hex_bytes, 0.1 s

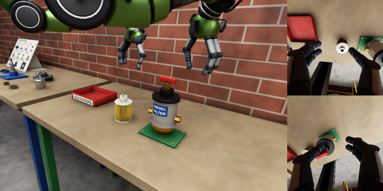R 175 80 513, 5 100 8, 52 4 -85, 54, tips 0 -36 146, 12 35 147, -12 35 147. L -50 110 717, -10 99 5, 78 11 -62, 70, tips 0 44 146, 12 -43 147, -12 -43 147. Camera 343, 2 34 94, 100 -5 0

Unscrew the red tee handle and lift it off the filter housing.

71E7497EE7CF7BD8C891C8008008008008008008008008007BE7F67D37B87E973C714800800800800800800800800800
